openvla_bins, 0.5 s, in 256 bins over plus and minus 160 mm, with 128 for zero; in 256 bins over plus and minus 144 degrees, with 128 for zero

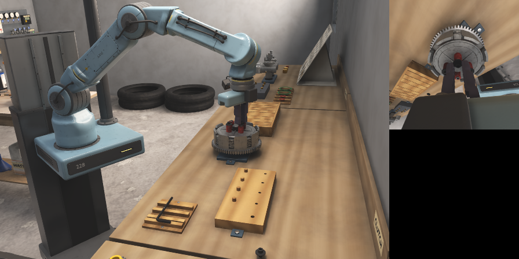R 141 -33 1048, 5 93 36, -79 26 -55, 14. Base. Camera 460, -5 -93 -35

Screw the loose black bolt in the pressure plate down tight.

123 127 129 125 79 109 49 128 128 128
